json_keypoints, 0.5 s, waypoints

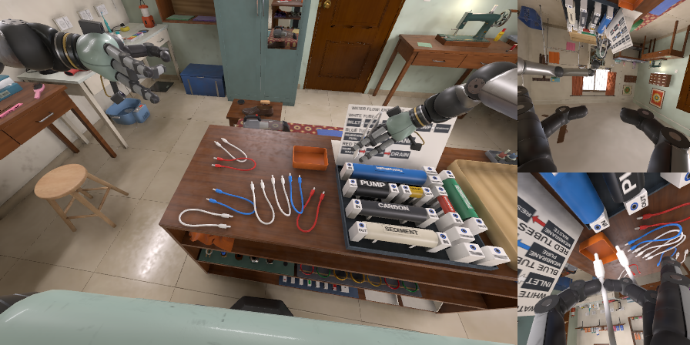R 674 -312 1029, 24 55 -80, -88 47 6, 1, tips 0 -12 130, 23 87 141, 0 7 131, -23 87 141. L 535 236 1312, 22 -96 -17, 97 23 -1, 42, tips 0 31 129, 23 -103 129, 0 -29 131, -23 -102 129. Base. Head 6 50. Camera 131 8 1474, 63 6 -77, 10 -100 0
{"right": {"points": [645.3, -377.5, 1125.5, 683.1, -316.7, 1028.7, 664.4, -306.6, 1030.1], "thumb": [0.0, -12.1, 129.9], "index": [23.0, 87.1, 141.2], "middle": [0.0, 6.9, 131.3], "ring": [-23.0, 87.1, 141.2]}, "left": {"points": [508.8, 351.3, 1332.6, 565.6, 243.2, 1311.6, 504.8, 229.1, 1312.4], "thumb": [0.0, 31.0, 128.7], "index": [23.0, -102.8, 129.1], "middle": [0.0, -29.2, 130.6], "ring": [-23.0, -102.3, 129.3]}, "base": [0.0, 0.0, 0.000], "head": [0.097, 0.881]}

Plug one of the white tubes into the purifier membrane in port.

{"right": {"points": [647.4, -366.0, 1088.9, 685.1, -304.9, 992.2, 667.5, -295.3, 993.5], "thumb": [0.0, -5.9, 126.5], "index": [23.0, 87.5, 140.9], "middle": [0.0, -1.5, 126.8], "ring": [-23.0, 87.5, 140.9]}, "left": {"points": [508.8, 351.6, 1332.4, 566.0, 243.4, 1311.5, 504.5, 229.2, 1312.3], "thumb": [0.0, 30.9, 128.6], "index": [23.0, -102.8, 128.5], "middle": [0.0, -29.0, 130.6], "ring": [-23.0, -102.0, 129.3]}, "base": [0.0, 0.5, 0.000]}
